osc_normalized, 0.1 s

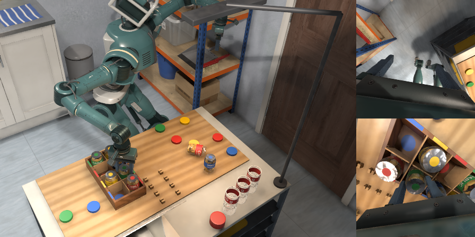R 178 -617 94, 1 0 -100, -100 -3 -1, 51. L 461 264 252, 0 0 -100, 0 -100 0, 110. Base. Camera 558 -1564 1292, -12 74 -67, 98 20 4

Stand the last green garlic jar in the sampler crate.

[0.000, 0.002, -0.001, 0.000, 0.000, 0.000, -0.13, 0.000, 0.000, 0.000, 0.000, 0.000, 0.000, -1.00, 0.000, 0.000, 0.000]
